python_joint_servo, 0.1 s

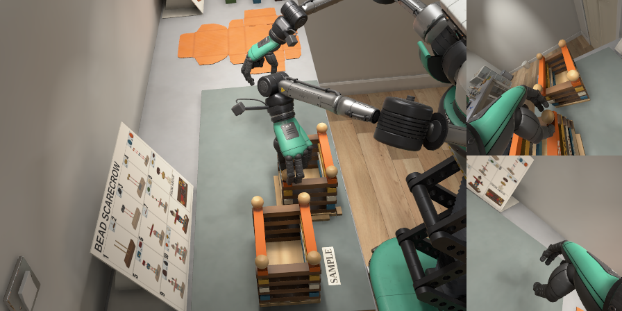R joints 135 65 -122 100 84 -58 37, 582 -314 1023, 0 1 -100, 100 0 0, 44, tips 15 17 124, 24 76 125, 7 77 126, -10 40 66, -21 39 60. L joints 121 4 -117 61 107 -115 156, 546 93 1012, 2 1 -100, 33 -94 0, 35, tips 15 -22 125, 24 -72 125, 6 -72 125, -10 -41 66, -21 -39 59. Torso joints 223. Base. Camera 624 979 1886, 4 -74 -67, -100 3 -10
right.servo_j([2.353, 1.129, -2.125, 1.741, 1.465, -1.008, 0.650])
right.gripper.move(0.044)
right.move_thumb(0.015, 0.017, 0.124)
right.move_index(0.024, 0.076, 0.125)
right.move_middle(0.007, 0.077, 0.126)
right.move_ring(-0.010, 0.040, 0.066)
right.move_little(-0.021, 0.039, 0.060)
left.servo_j([2.120, 0.071, -2.044, 1.060, 1.870, -2.007, 2.722])
left.gripper.move(0.035)
left.move_thumb(0.015, -0.022, 0.125)
left.move_index(0.024, -0.072, 0.125)
left.move_middle(0.006, -0.072, 0.125)
left.move_ring(-0.010, -0.041, 0.066)
left.move_little(-0.021, -0.039, 0.059)
torso.move(0.223)
base.move(0.000, 0.000, 0.000)

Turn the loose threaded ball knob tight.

right.servo_j([2.354, 1.129, -2.125, 1.743, 1.465, -1.009, 0.650])
right.move_thumb(0.015, 0.018, 0.124)
right.move_middle(0.006, 0.076, 0.125)
right.move_little(-0.021, 0.039, 0.059)
left.servo_j([2.125, 0.081, -2.043, 1.082, 1.858, -1.998, 2.706])
left.gripper.move(0.025)
left.move_thumb(0.015, -0.028, 0.125)
left.move_index(0.024, -0.069, 0.125)
left.move_middle(0.006, -0.067, 0.125)
left.move_ring(-0.010, -0.040, 0.066)
